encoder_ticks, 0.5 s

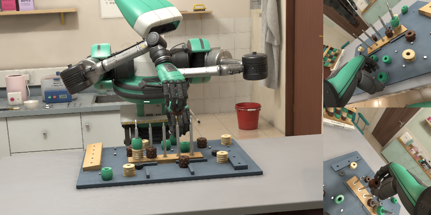R joints 98 18 -67 92 59 -88 48, 564 47 198, -1 0 -100, 94 34 -1, 29, tips 15 25 125, 21 69 126, 4 68 126, -12 63 122, -28 65 109. L joints 101 37 -94 139 53 -102 109, 380 52 64, -1 2 -100, -98 -18 1, 46, tips 15 -16 124, 21 -77 125, 4 -77 125, -13 -78 121, -28 -80 109. Torso joints 187. Base. Camera 1998 -119 490, -98 8 -20, 9 99 -5
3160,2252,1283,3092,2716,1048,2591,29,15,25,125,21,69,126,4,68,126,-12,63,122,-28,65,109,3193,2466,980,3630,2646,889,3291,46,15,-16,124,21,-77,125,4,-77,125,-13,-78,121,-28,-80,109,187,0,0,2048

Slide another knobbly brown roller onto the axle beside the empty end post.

3140,2263,1275,3112,2701,1059,2599,14,16,30,124,21,67,125,4,67,125,-12,63,122,-28,65,109,3179,2458,962,3623,2621,895,3299,46,15,-17,124,21,-77,125,4,-77,125,-13,-77,121,-28,-80,109,187,0,0,2048
